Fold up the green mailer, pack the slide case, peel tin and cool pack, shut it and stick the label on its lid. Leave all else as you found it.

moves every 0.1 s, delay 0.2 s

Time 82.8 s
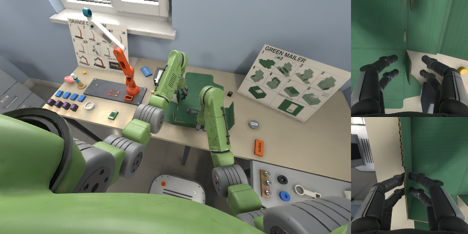C560 R537668336499600499518501598000t518491645i518504644m482504644r482492646e549630265 L505667388500600500401500516050t518533647i518467647m482467647r482533647e478612316

Lm500513497r500487497
Lm500512496r500488496
Lm500512495r500488495
Lm500512495r500488495
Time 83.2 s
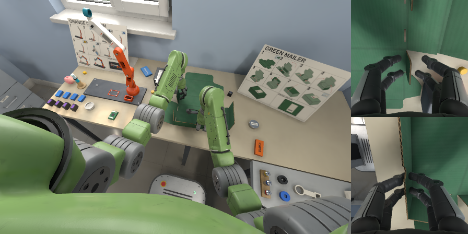C560 R537668336499600499518501598000t518491645i518504644m482504644r482492646e549630265 L505667388500600500401500516042t518533647i518475647m482480644r482520644e478612316

Lm500512494r500488494
Lm500511494r500489494
Lm500511494r500489494
hold
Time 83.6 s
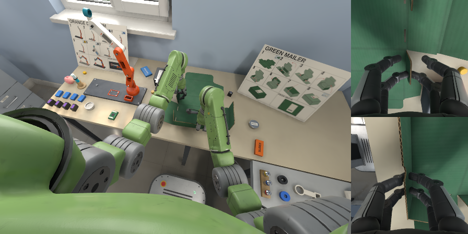C560 R537668336499600499518501598000t518491645i518504644m482504644r482492646e549630265 L505667388500600500401500516042t518533647i518475647m482493639r482507639e478612316

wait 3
L500498499
hold
hold
L501500499
hold
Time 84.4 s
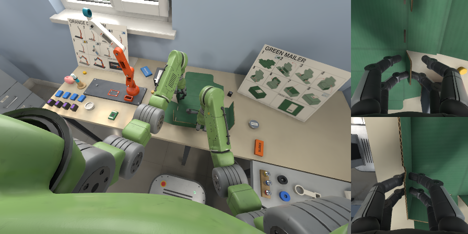C560 R537668336499600499518501598000t518491645i518504644m482504644r482492646e549630265 L505667388500600500401500516042t518533647i518475647m482493639r482507639e478612316

hold
R503508500 L504493495
R504509503 L507488489
R504510504 L505487481
